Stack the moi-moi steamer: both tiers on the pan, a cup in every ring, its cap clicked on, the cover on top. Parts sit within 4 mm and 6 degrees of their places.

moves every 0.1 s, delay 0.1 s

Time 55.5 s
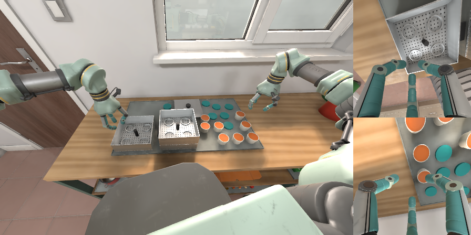C546 R612606375500600500426500567065t500459647i535520647m465520647e623549304 L430604342501600500596499528030t500523647i520488647m480489646e386534287

B500500522
hold
hold
R500501499 B500500500
R500514498
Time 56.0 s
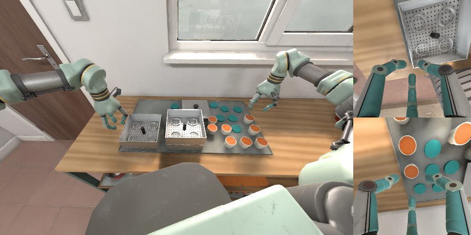C546 R612607375500600500426500567065t500459647i535520647m465520647e623549304 L430603342500600500596500528030t500523647i520488647m480489646e386534287

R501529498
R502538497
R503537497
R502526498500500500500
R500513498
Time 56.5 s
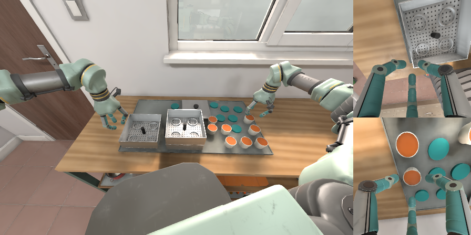C546 R613621374500600500426500567065t500459647i535520647m465520647e623554304 L430604342500600500596500528030t500523647i520488647m480489646e386534287

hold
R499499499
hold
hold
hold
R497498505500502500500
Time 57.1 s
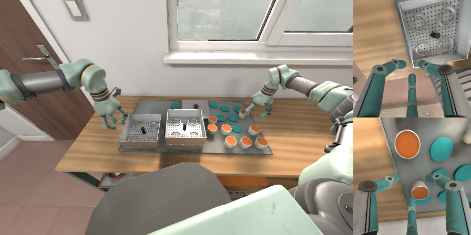C546 R613622374500600500426500567065t500459647i535520647m465520647e623554304 L430604342500600500596500528030t500523647i520488647m480489646e386534287

R495498512500504500500
R494498516500505500500
R494498515500505500500
R496498510
hold
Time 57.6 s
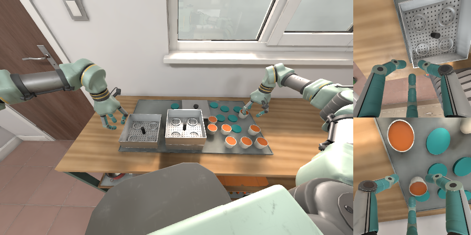C546 R611622379500600500430500571065t500459647i535520647m465520647e619554310 L430604342500600500596500528030t500523647i520488647m480489646e386534287

hold
hold
R497498506
R495498514
R493499519
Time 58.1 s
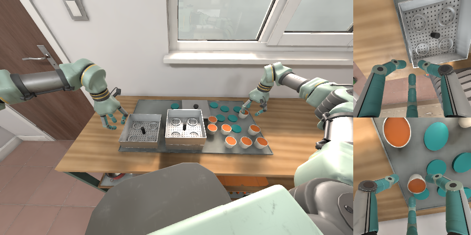C546 R610622382500600500430500572065t500459647i535520647m465520647e617555312 L430603342500600500596500528030t500523647i520488647m480489646e386534287

R493499518500499500500
R495498512
hold
R500497500501500499500
R500498499
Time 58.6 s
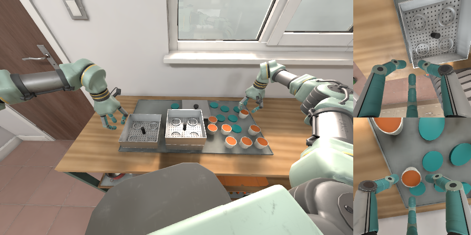C546 R609622388500600499430500571065t500459647i535520647m465520647e612555317 L430604342500600500596500528030t500523647i520488647m480489646e386534287

hold
hold
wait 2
R498498498
hold
hold
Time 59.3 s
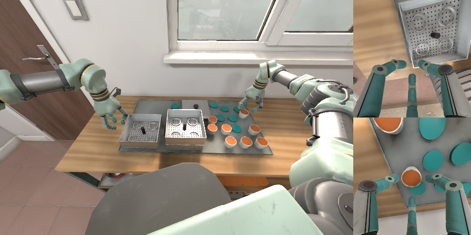C546 R609622388500600500430500571065t500459647i535520647m465520647e612555317 L430604342500600500596500528030t500523647i520488647m480489646e386534287

hold
R499508497
R499517495
R499522495
R500519497t500504500i496497500m504498500
R500513498t500511500i495497500m509495500
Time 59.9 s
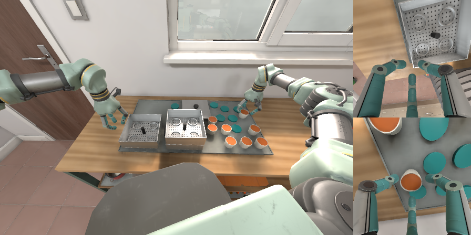C546 R609628387500600500430500571065t500459647i535520647m465520647e612558317 L430604342500600500596500528030t500523647i520488647m480489646e386534287

Rt500510500m505497500
Rt500505500i495497500m505497500
Rt500498500i495497500m501500500
Rt500505499i494496498m508496498
Rt500511496i488493495m514492495
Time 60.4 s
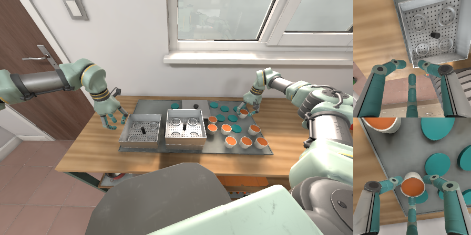C546 R609630387500600500430500571051t500467647i529517647m471517647e612559317 L430604342500600500596500528030t500523647i520488647m480489646e386534287

Rt500515495i483491493m518489493
hold
R499491498
R498479498500500501500m517490493
R493468495
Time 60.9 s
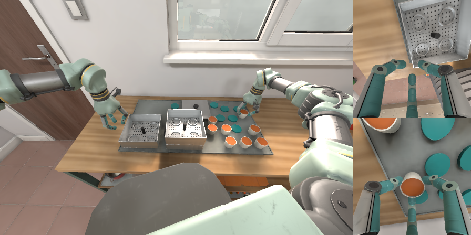C546 R609630387500600500430500571048t500470646i528516646m472516647e612558316 L430604342500600500596500528030t500523647i520488647m480489646e386534287

R483463489
R470466482
R457472475
R450477470
R446480468m518491493
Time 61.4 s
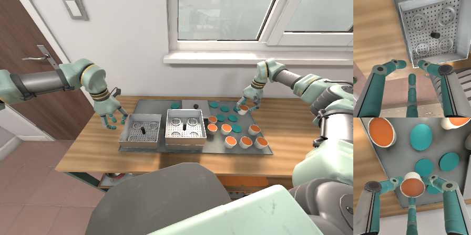C546 R598617381499600500430499571048t500470646i528516646m472516646e617553312 L430604342500600500596500528030t500523647i520488647m480489646e386534287

R445480468
R444481468e497493502
R444481468e494491506
R445481467
R445482467499501500500
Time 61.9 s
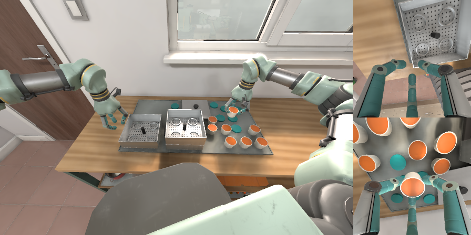C546 R574609368500600501430499571048t500470646i528516646m472516646e617550312 L430604342500600500596500528030t500523647i520488647m480489646e386534287

R445481467
R445481468
R445481468
R447483469
R450487471
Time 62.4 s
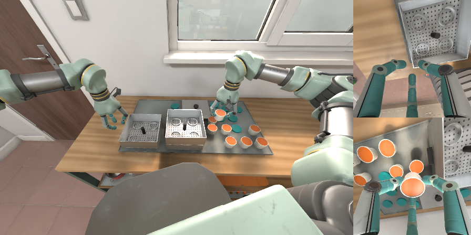C546 R551602355500600500430500572048t500470646i528516646m472516646e610547319 L431604342500600500596500528030t500523647i520488647m480489646e386534287

R452491472e470512524
R451494471e463533527 Le501501501
R450496470e455546528
R454497473500501501500e453543525
R462498478e459531519
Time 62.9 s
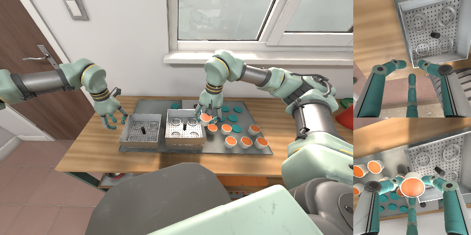C546 R530599343500600500430500572048t500470646i528516646m472516646e594559330 L431604342500600500596500528030t500523647i520488647m480489646e386534287

R477499485e472519511
R489500492
hold
R500501499
hold
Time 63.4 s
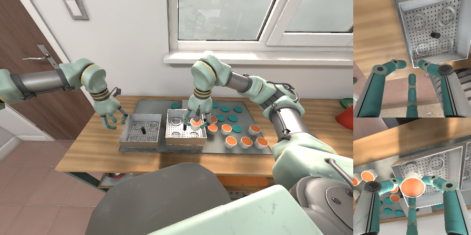C546 R522599338499600500431500572048t500470646i528516646m472516646e588564332 L431604342501600500596500528030t500523647i520488647m480489646e386534287

Ri483493494m518491493
hold
hold
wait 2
R501498499
hold
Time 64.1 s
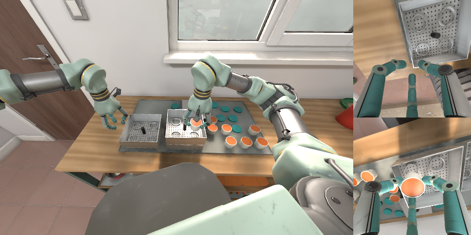C546 R522600339499600500431500572048t500470646i528517646m472516646e588564332 L431604342501600500596500528030t500523647i520488647m480489646e386534287

hold
hold
R501512498
R502525498500500499500
R503537498
R502539498
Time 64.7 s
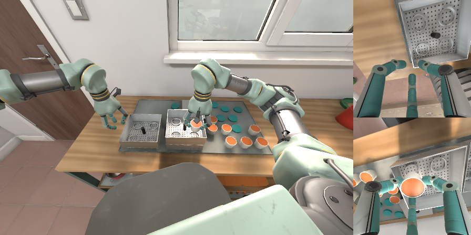C546 R523605338500600500431500572048t500470646i528517646m472516646e589569331 L431604342501600500596500528030t500523647i520488647m480489646e386534287

R501534498
R500526498t500509497i487494496m514494495
R500515499t500503499i496498499m505498499
R500507499t500499500i501500500m499500500
Rt500498500i502501500m498501500
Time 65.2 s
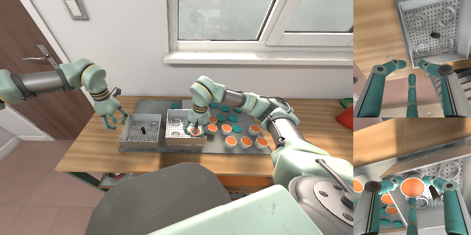C546 R523617338500600500431500572049t500470646i529517647m472517647e590577328 L431604342501600500596500528030t500523647i520488647m480489646e386534287

Rt500497500i502502500m497501500
Rt500496500i503502500m496502500
Rt500494500i504502500m496502500
Ri502501500
hold
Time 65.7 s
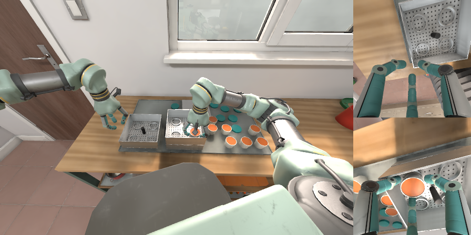C546 R523618338500600500431500572060t500464646i533519647m467520647e590577328 L431604342501600500596500528030t500523647i520488647m480489646e386534287

R500490499t500497501
R500474499t500497501
R501461500500497500500t500495501i502501500m498501500
R504456501500492500500t500497500
R508461504500487500500i502501500
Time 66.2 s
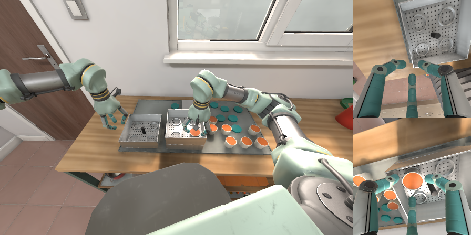C546 R524607339500600500428500570065t500458647i534520647m465521647e590570330 L431604342501600500596500528030t500523647i520488647m480489646e386534287

R513470507500482500500
R518481510500479500500m499500500
R521489512500478500500
R523497513500478500500
R523502513500478500500
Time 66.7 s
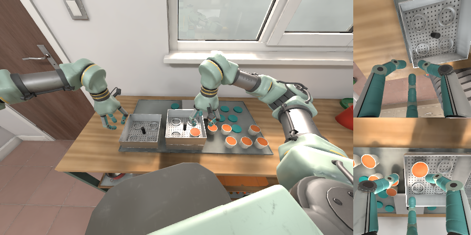C546 R531599343500600500411500546067t500458647i535520647m464521647e596561328 L431604342501600500596500528030t500523647i520488647m480489646e386534287

R522506513500477500500
R522508513500477500500
R522509513501477500500
R522508513501478500500
R522508513500478500500
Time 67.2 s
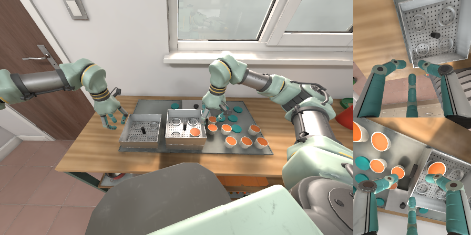C546 R541603349500600500401500514067t500458647i535520647m464521647e604559323 L431604342501600500596500528030t500523647i520488647m480489646e386534287

R522508513500478500500
R522508513500477500500
R522508513501477500500
R522508513501477500500
R523508513501478500500
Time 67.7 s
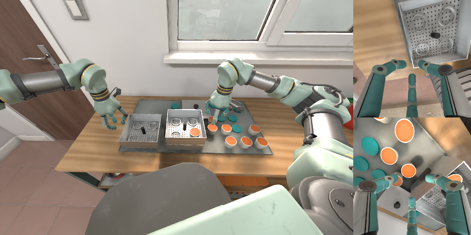C546 R550607355500600500402500480067t500458647i535520647m464521647e610558319 L431604342501600500596500528030t500523647i520488647m480489646e386534287

R522508513500478500500
R522508513500478500500
R522508513500478500500
R522508513501477500500
R522508513501477500500
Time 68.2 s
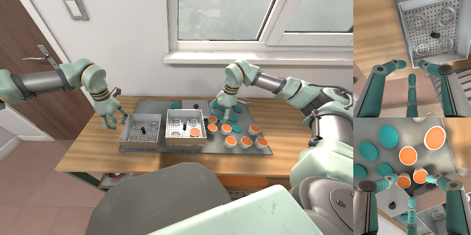C546 R560612361499600500414499449067t500458647i535520647m464521647e614558315 L431604342501600500596500528030t500523647i520488647m480489646e386534287

R522508512501477499500
R522508512500478499500
R522508513500478500500
R522508513500478500500
R521508513501477500500
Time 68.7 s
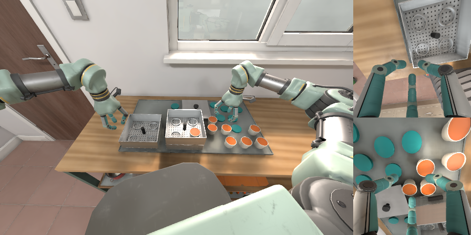C546 R570616367500600499435499424067t500458647i535520647m464521647e616557313 L431604342500600500596500528030t500523647i520488647m480489646e386534287

R521508513501477500500
R522508513501477500500
R522508513500478500500
R522508513500478500500
R522508513501478499500
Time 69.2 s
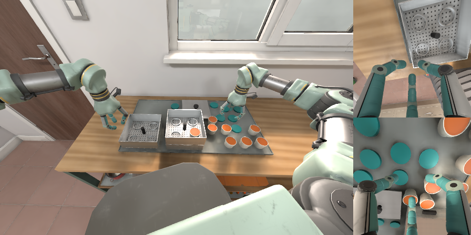C546 R579620373499600499464499407067t500458647i535520647m464521647e616557313 L430604342500600500596500528030t500523647i520488647m480489646e386534287

R522508513501477499500
R521508512501477500500
R521508512500477500500
R519511511500479500500
R515516509501482500500
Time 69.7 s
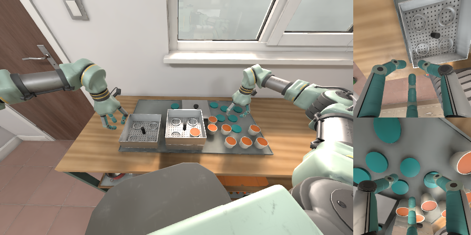C546 R589624379500600499497499400067t500458647i535520647m464521647e615558314 L430604342500600500596500528030t500523647i520488647m480489646e386534287

R510516505501487500500
R505511502
R502504500
R500501499
hold
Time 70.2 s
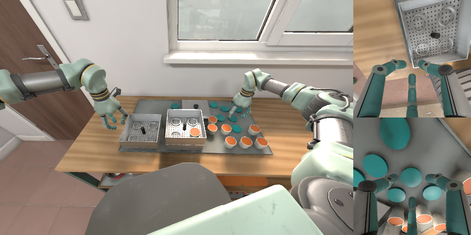C546 R591629381500600500509500400067t500458647i535520647m464521647e614560314 L430604342500600500596500528030t500523647i520488647m480489646e386534287

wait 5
R499497498
hold
R499498499
R499498499
hold
hold
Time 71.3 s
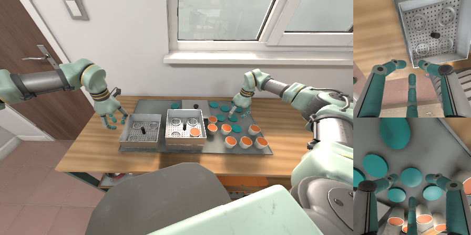C546 R591629381500600500509500400067t500458647i535520647m464521647e614560314 L430604342500600500596500528030t500523647i520488647m480489646e386534287

R500507501
R500516502
R500521502500500499500
R499519501
R500513500
R500507499
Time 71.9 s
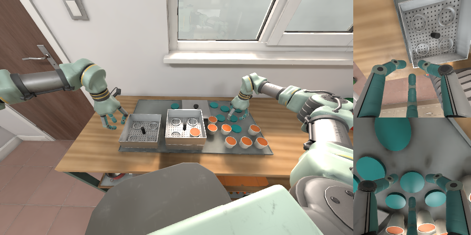C546 R591636382500600500509500400067t500458647i535520647m464521647e612563315 L430604342500600500596500528030t500523647i520488647m480489646e386534287

hold
hold
hold
Rt500505500i496498500m504498500
hold
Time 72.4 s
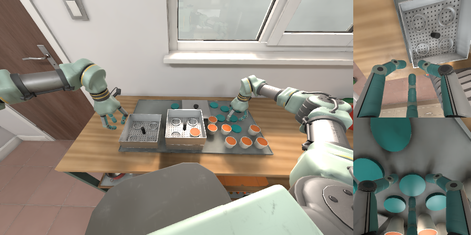C546 R592638382500600500509500400066t500459647i535520647m464521647e612564316 L430604342501600500596500528030t500523647i520488647m480489646e386534287

Rt500505500
Rt500506500i496497500m504497500
Ri496497500m504497500
Rm504497500
Rt500502499i497498499m502499499
Rt500506498i494496498m506497498
R499497499
R499486498500500500500
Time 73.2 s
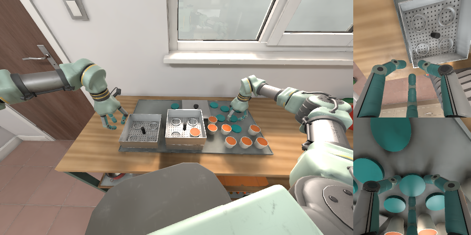C546 R592638382500600500509500400056t500466647i531518646m468518646e612564316 L430604342500600500596500528030t500523647i520488647m480489646e386534287

R498473498500502500500
R494467495500508500500
R489470492500515500500
R485477489500521500500
R481482487500523500500
